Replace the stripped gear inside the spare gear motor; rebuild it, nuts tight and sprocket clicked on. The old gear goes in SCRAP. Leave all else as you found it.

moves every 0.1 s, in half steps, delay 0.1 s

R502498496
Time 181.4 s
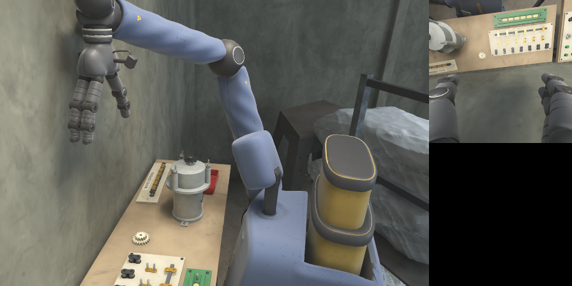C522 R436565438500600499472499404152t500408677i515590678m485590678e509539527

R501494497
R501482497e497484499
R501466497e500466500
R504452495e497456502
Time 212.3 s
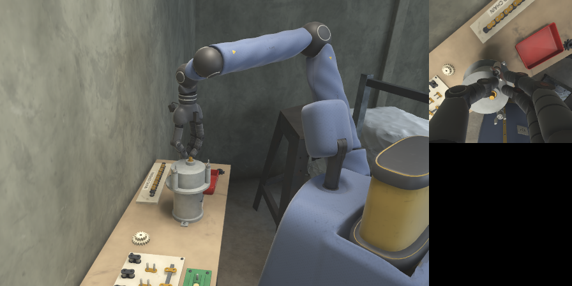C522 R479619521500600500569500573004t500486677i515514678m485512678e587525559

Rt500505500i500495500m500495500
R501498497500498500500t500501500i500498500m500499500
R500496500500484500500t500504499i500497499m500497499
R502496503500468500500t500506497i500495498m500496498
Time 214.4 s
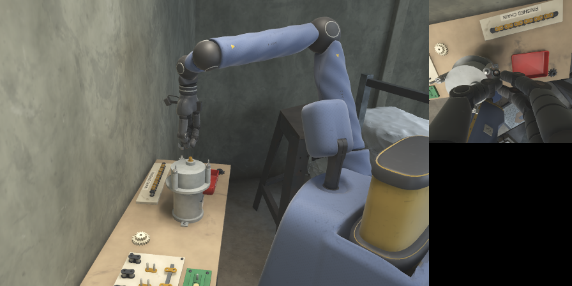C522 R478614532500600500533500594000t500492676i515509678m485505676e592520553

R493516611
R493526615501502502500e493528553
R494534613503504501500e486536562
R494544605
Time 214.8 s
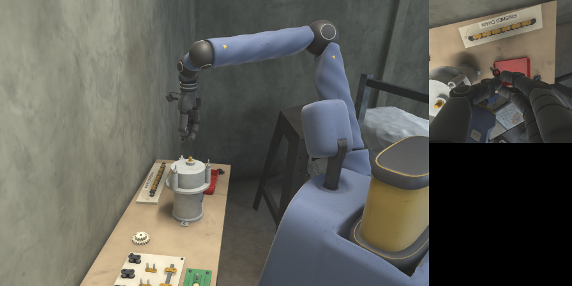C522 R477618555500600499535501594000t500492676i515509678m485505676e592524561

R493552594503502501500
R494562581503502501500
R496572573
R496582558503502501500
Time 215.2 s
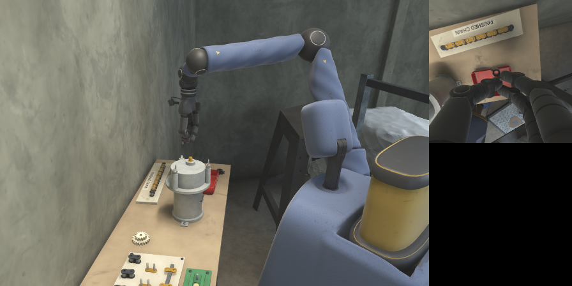C522 R476627574500600499537501593000t500492676i515509678m485505676e590531572

R496588548
R497592536501502502500
R498592526501502502500
R499582513
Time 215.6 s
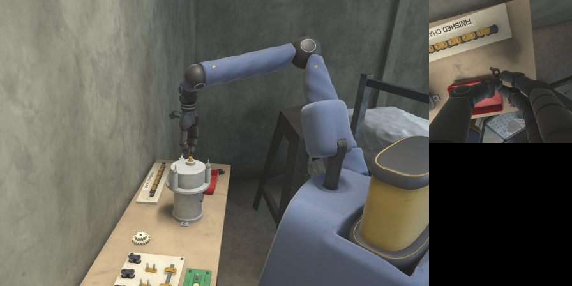C522 R475648588500600499538500592000t500492676i515509678m485505676e587540583

R501566504501502502500e487530531
R500548500
R502534499t500505498i500494498m500497499
R499520498t500502499i500498499m500499499
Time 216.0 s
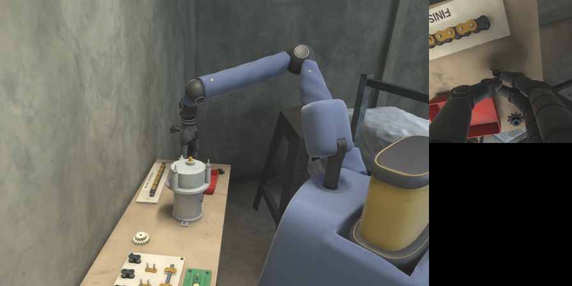C522 R475664590500600500539500592000t500492676i515509678m485505676e584546590

R501512497t500499500i500501500m500501500
Rt500498500i500502500m500502500
R501500497t500497500i500503500m500503500
Rt500496500i500504500m500505500
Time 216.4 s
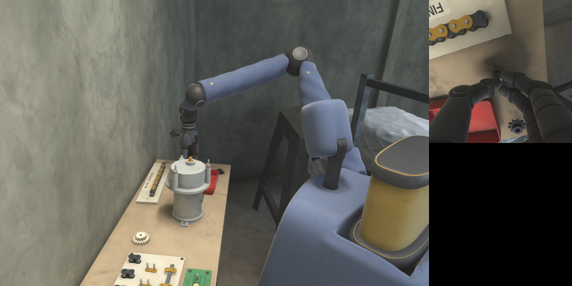C522 R475667590500600500539500592000t500491676i515510678m485506677e584548592

Rt500487500i500512500m500513501
Rt500484500i500513500m500516501
Rm500514501
Rt500494501
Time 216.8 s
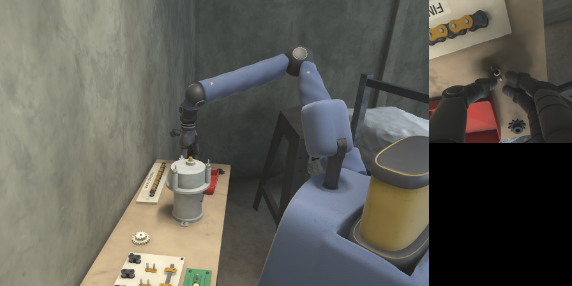C522 R475667590500600500539500592017t500479676i515520678m485517677e584548592

R501494497t500497501i500504500m500505501
R501476497t500497500i500503500m500503500
R501454497500502500500t500498500
R499432491500510500500
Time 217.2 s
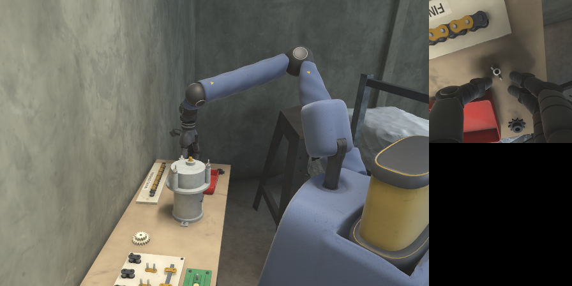C522 R475666590500600500539500592031t500472677i515526678m485526678e584547591

R499418481502520499500m500501500
R501410466502528499500
R502406446500532500500
R503410426499534498500e506466459
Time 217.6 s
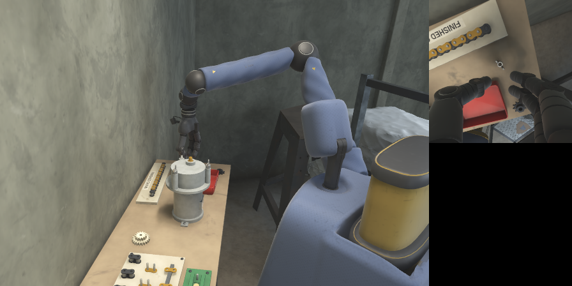C522 R475650587500600500551500586033t500471677i515527678m485527678e587541585

R503418411499536498500e500468457
R501432398500536500500e497474463
R501442391500534500500
R503450387499534498500
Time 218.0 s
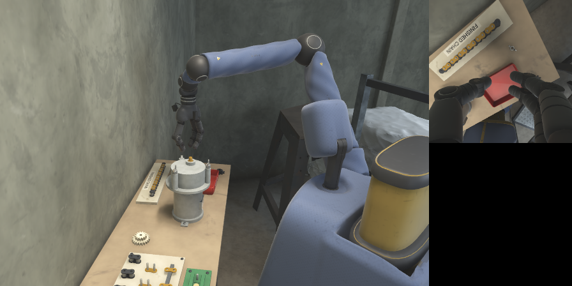C522 R476633569499600500571500570033t500471677i515527678m485527678e589534577

R504454384499536498500e494474456
R505458383499536498500e496468445
R504456381500536500500e494474451
R503458382498534501500e487486466
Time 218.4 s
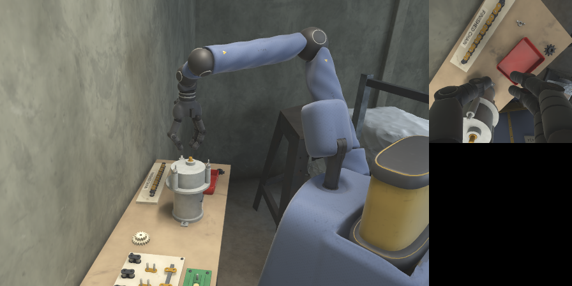C522 R477624548500600501586500552033t500471677i515527678m485527678e588528567

R504460384497532499500
R504460384497520499500
R503458382
R503460387
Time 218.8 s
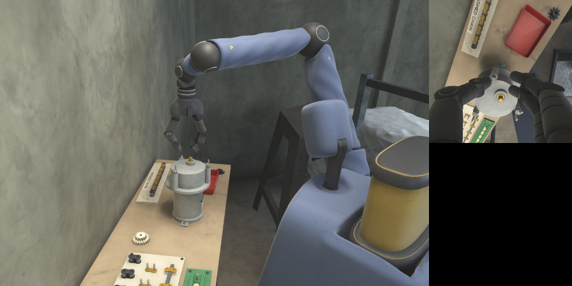C522 R478614521500600501596500529033t500471677i515527678m485527678e585525558

R503468397
R501484412
R501502430
R500518454
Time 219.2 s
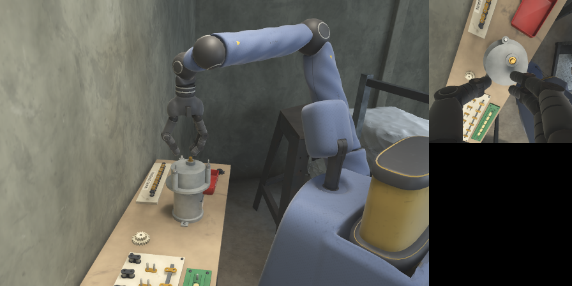C522 R478607499500600501596500529033t500471677i515527678m485527678e581522548

R500528476
R501520490
hold
hold
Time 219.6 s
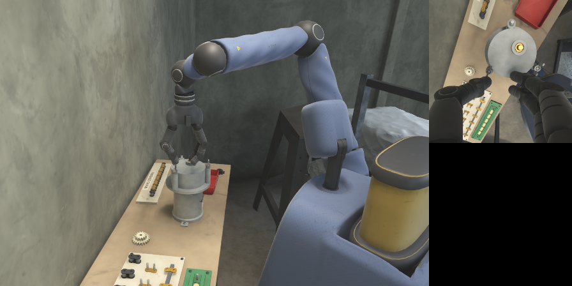C522 R478612493500600500596500529033t500471677i515527678m485527678e577524550

hold
R483508507
R470518516
R470530513e476510504
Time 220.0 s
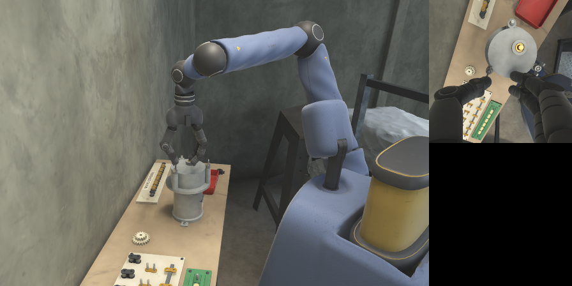C522 R477612493500600500596500529034t500471677i515527678m485527678e576524550

R483532504
R502520489
R514506478
R520500477
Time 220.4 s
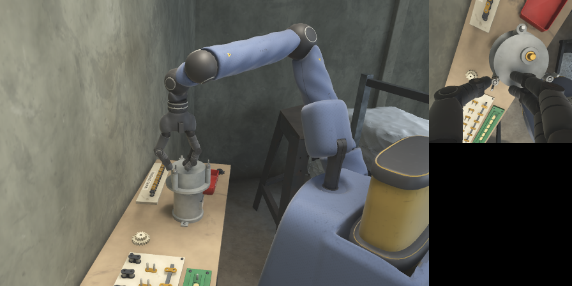C522 R474619495500600500596500529034t500471677i515527678m485527678e572526551

R522498483
R525498490
R525498495t500503499
R527498504t500504499
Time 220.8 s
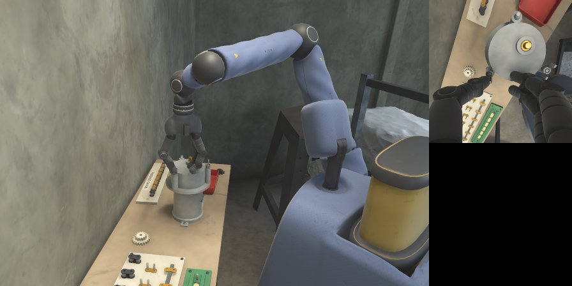C522 R478619492500600500596500529037t500468677i515527678m485527678e574526553

R525498512t500505499
R518498524t500505499
R507496532t500505499
R489498534
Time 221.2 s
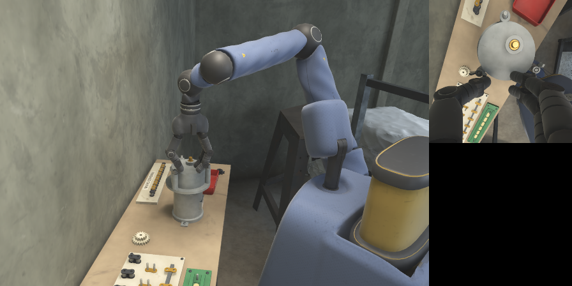C522 R483618494499600500596501529034t500471677i515527678m485527678e578526557

R471498529
R461498514t500499500
R458498499t500497500
R467500479t500496501
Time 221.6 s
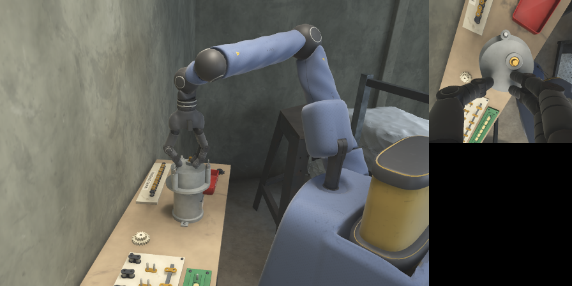C522 R478618501500600499596500529029t500476675i515527678m485527678e577527557

R479500466t500495501
R498498458t500494501
R517496457t500494501
R533498466t500496501e513496501
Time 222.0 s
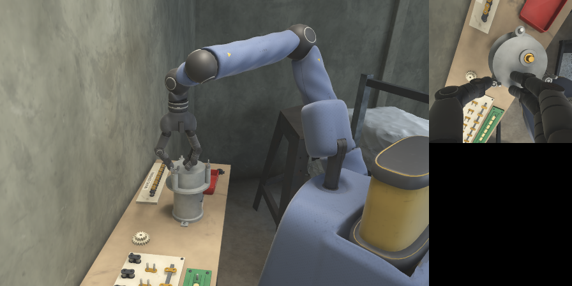C522 R474618495500600500596500529032t500472676i515527678m485527678e572527552

R543498481
R542498501t500502500
R532498519t500504500
R514498532t500505499
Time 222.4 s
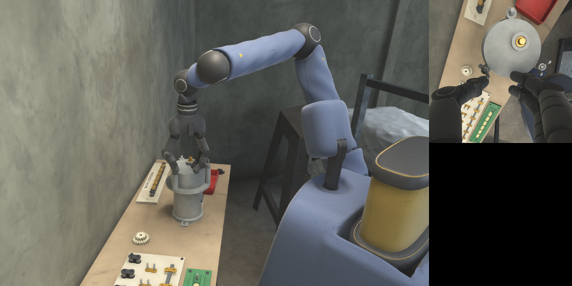C522 R481618491499600500596501529039t500466677i515527678m485527678e576526554

R499498537t500506499
R479498533
R466498525t500502500
R458498506
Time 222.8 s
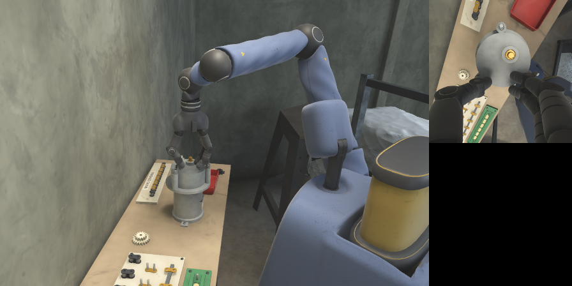C522 R482618499500600499596501529032t500473676i515527678m485527678e579526557

R460500491
R472500473t500497501
R488498460t500496501
R507498457t500495501
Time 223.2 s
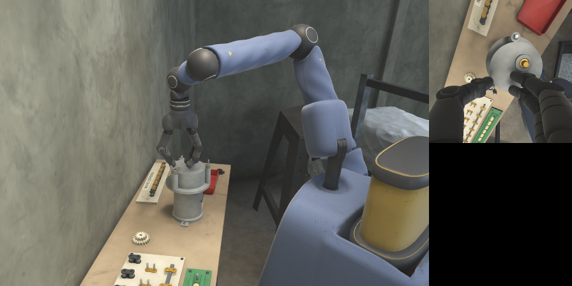C522 R474618499500600499596500529030t500475676i515527678m485527678e573527553

R524498460t500495501
R538498474
R544498490
R537498509t500503499
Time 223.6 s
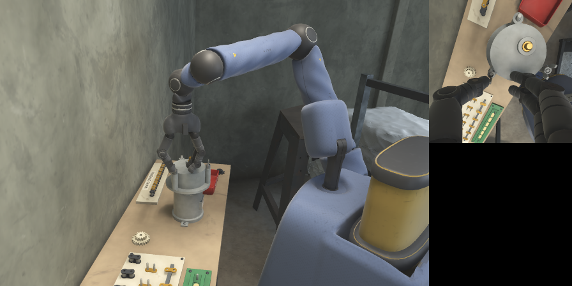C522 R477618491500600500596500529038t500467678i515527678m485527678e574526553

R526498524t500504499e527498518
R506498534t500505498
R490496536t500505499
R472498531
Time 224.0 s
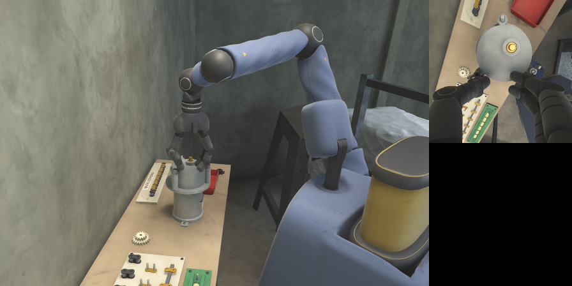C522 R483618496499600500596501529035t500469677i515527678m485527678e579526557

R460498520t500501500
R458500499
R465500480t500498500
R480500467t500496501
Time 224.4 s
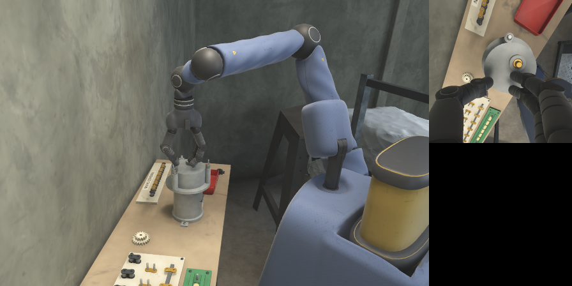C522 R476618500500600499596500529030t500475675i515527678m485527678e576526555

R496500459t500495501
R514502459
R525504466t500496501
R530502480t500499501
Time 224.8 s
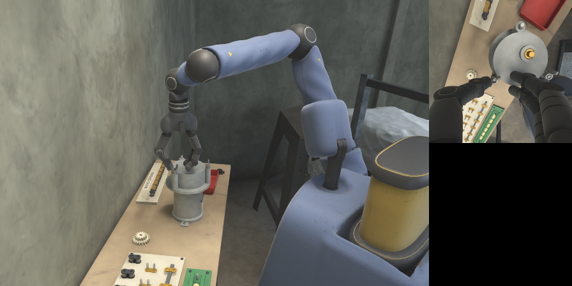C522 R474618494500600500596500529035t500470676i515527678m485527678e572526552

R522500490t500499500i500497500m500497500
R494500492t500503499i500497499m500498500
R469500487t500507498i500495499m500496499
R471500486t500511497i500493498m500494498
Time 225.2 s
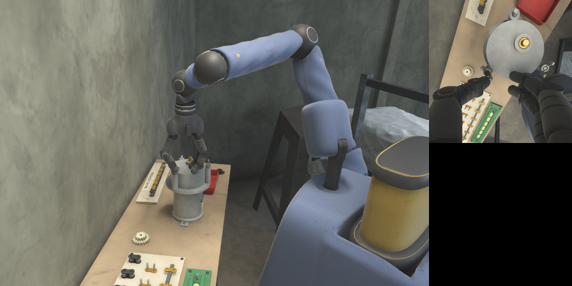C522 R478618491499600500596501529034t500469677i515526678m485526678e573527553

Rt500502501i500500501m500499501
Rt500499501i500500501m500500501
Rt500502500i500497500m500497500
R499498498t500504500i500496500m500496500
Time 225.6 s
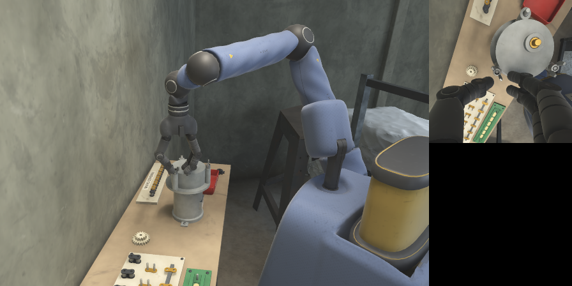C522 R474619489500600500596500529025t500475676i515523678m485523678e570527551

Ri500496500m500496500
Rt500503501i500496501m500497501
Rt500503501i500496501m500496501
Rt500504500i500495500m500495500
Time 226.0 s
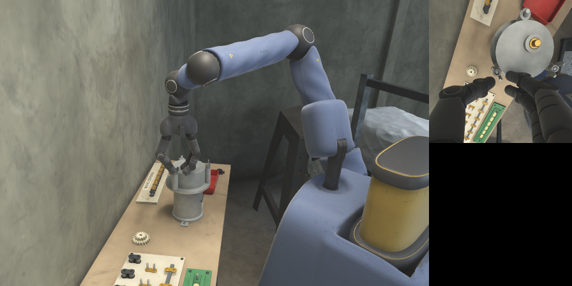C522 R474619490500600500596500529017t500479676i515518678m485519678e570527551

Rt500505500i500494500m500494500
Rt500505500i500494500m500494500
Rt500504500i500494500m500495500
Rt500505500i500495499m500494499
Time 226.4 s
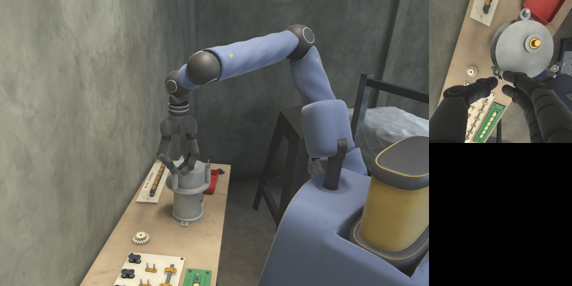C522 R474619490500600500596500529005t500484676i515512679m485513678e570527551

R501498497500498500500t500505500
R502498499502484499500t500505500i500498500m500497500
R504498502502468499500t500501499i500498499m500499500
R506498501500462500500t500504498i500494498m500497499e519488492
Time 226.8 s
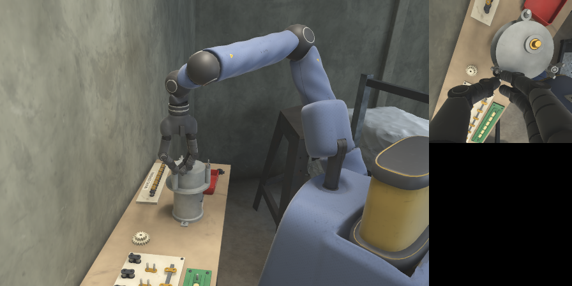C522 R474619490500600500594500533000t500489677i515509678m485508678e570526550

R505498504500462500500t500507496i500491496m500495497
R505494504500462500500m500495497
R503492501500466500500t500508497i500492497m500495498
R502488499500480500500
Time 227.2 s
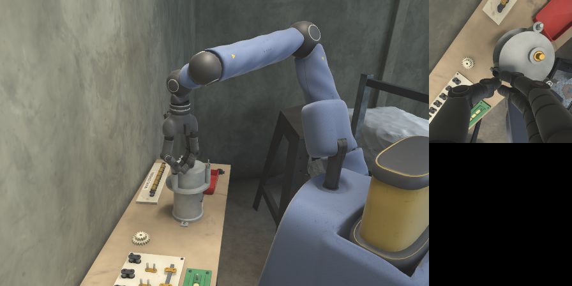C522 R475618491500600500581500558000t500491676i515507678m485504676e574524548

R501484497t500504499i500494498m500499500
R501478497t500501499i500495498m500501500
R501476497
Rt500502499
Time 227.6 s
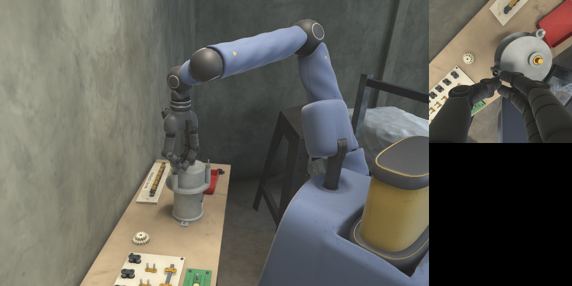C522 R476615491500600500576500566000t500490676i515507678m485505677e577522546

hold
hold
hold
hold
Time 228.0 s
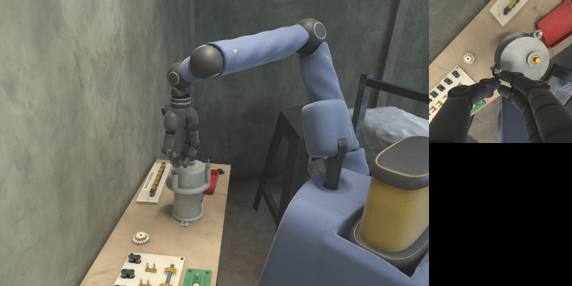C522 R476613491500600500576500565000t500490676i515507678m485505676e577522545

hold
R477498494
R451502492
R430512489
R420522489
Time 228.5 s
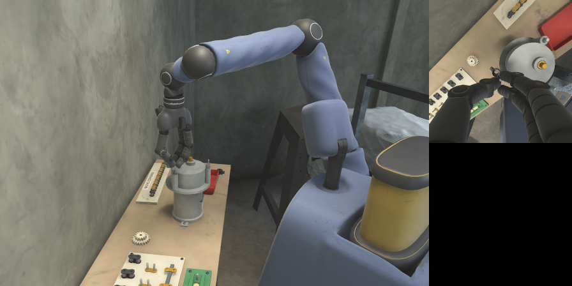C522 R469614491500600500576500565000t500490676i515507678m485505676e573522542

R417536488t500503499m500499500
R420552489t500504498i500495498m500498500
R428570490t500505498i500494498
R441584491t500506497i500493497m500497499
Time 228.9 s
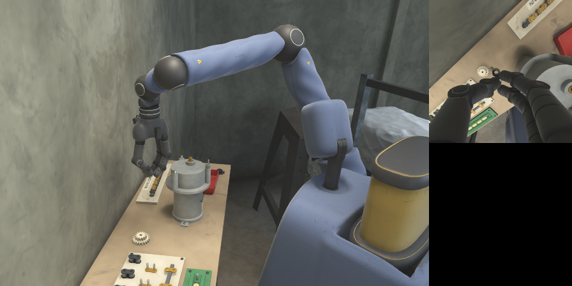C522 R452623489501600500576499565000t500490676i515507678m485505677e558527536

R452598494t500507498i500492497
R462608494t500508497i500491496m500496498
R475608495
R485600496
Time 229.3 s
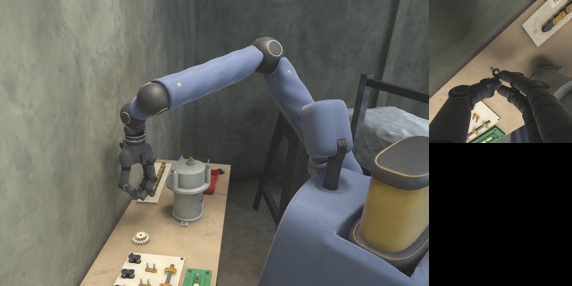C522 R442645488501600500576499565000t500491676i515507678m485504676e543537538

R493584497
R499570498e473532521
R500550500
R502534499t500506498i500493497m500497499
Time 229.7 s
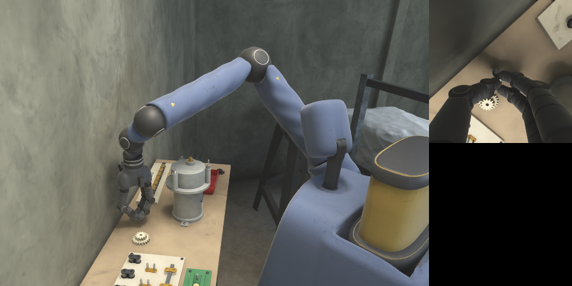C522 R440663487500600500576500565000t500491676i515507678m485504676e534546543

R502520499t500502499i500498499m500499500
R502512499t500499500i500501500m500501500
Rt500498500i500502500m500502500
Rt500497500i500503500m500504500
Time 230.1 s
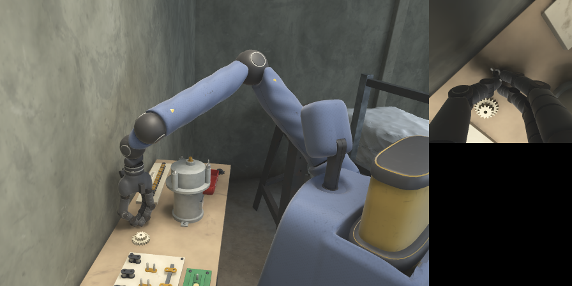C522 R440667487500600500576500565000t500490676i515508678m485504677e532548544

Rt500495500i500504500m500505500
Rt500487500i500514500m500514501
Rt500486500i500516500m500517501
Ri500512500m500514501
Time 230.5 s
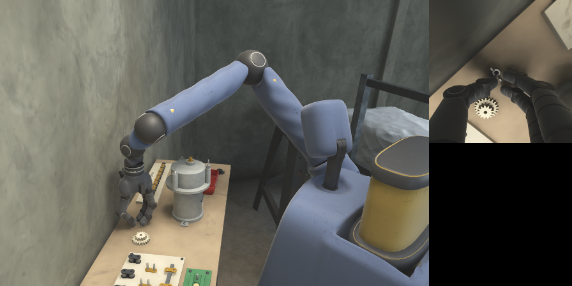C522 R440667487500600500576500565012t500481676i515517678m485514677e532548544

Rm500509501
R501496497t500497501i500503500m500505501
R501478497t500497500i500503499m500504500
R502454499i500502500
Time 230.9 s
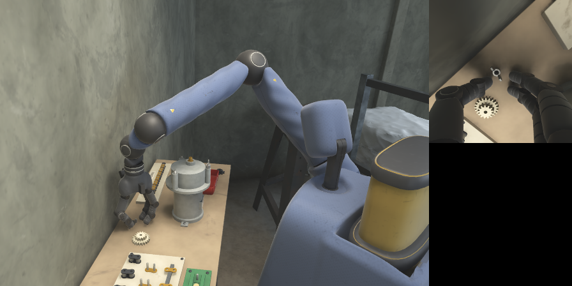C522 R440667487500600500576500565030t500473677i515526678m485525678e532548544

R503428501
R504412499
R513400501
R521392503
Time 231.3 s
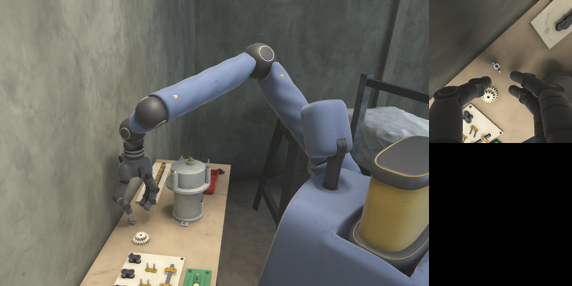C522 R441651488500600500576500565034t500471676i515528678m485527678e538542542

R532392508
R539396512
R549406515
R559416516e573456494
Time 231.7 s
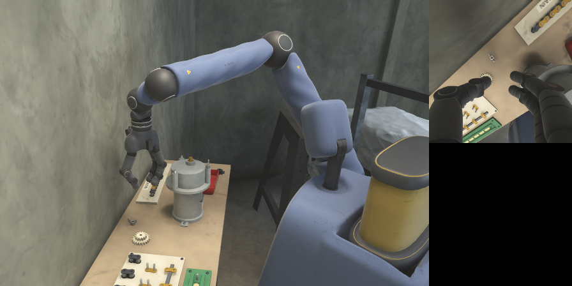C522 R448629490499600500576501565034t500471676i515527678m485527678e550532538

R571424520
R581432523
R587444526
R597454529
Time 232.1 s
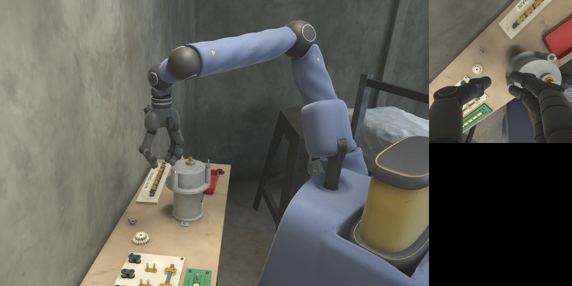C522 R463614495499600500576501565034t500471676i515527678m485527678e568523539

R605462531
R612470533
R611480532
R604490529
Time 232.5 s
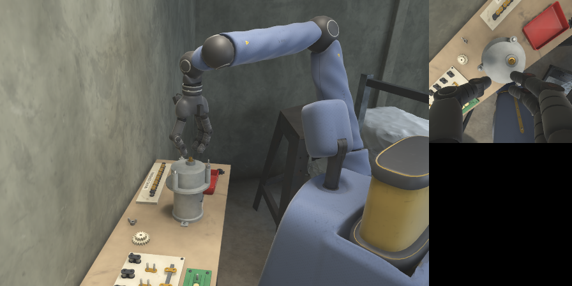C522 R486606502499600500576501565034t500471676i515527678m485527678e589519549

R587506526e574504542
R568520519e553510539
R540530509e523514535
R517532503e502514528
